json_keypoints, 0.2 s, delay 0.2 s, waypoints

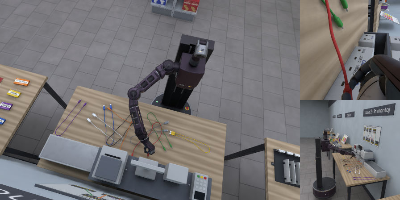R 647 -161 861, 72 -2 -69, 3 100 0, 2, tips 16 28 91, 15 47 92, 6 37 53, -9 36 47, -18 35 43. Base. Camera 856 -186 2210, -43 -4 -90, -22 97 6
{"arm": {"points": [560.6, -158.8, 944.0, 646.8, -172.2, 860.9, 647.5, -150.2, 860.9], "thumb": [16.1, 27.8, 90.9], "index": [15.3, 47.3, 92.3], "middle": [5.7, 37.4, 53.2], "ring": [-8.7, 35.6, 46.8], "little": [-18.1, 34.6, 43.0]}, "base": [0.0, 0.0, 0.000]}

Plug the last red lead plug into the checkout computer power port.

{"arm": {"points": [571.2, -161.4, 913.7, 657.7, -174.1, 830.9, 658.3, -153.7, 830.9], "thumb": [17.4, 51.8, 73.8], "index": [21.3, 25.2, 72.3], "middle": [5.7, 37.5, 53.2], "ring": [-8.0, 34.2, 48.0], "little": [-17.6, 33.8, 43.6]}, "base": [0.1, -0.1, 0.000]}
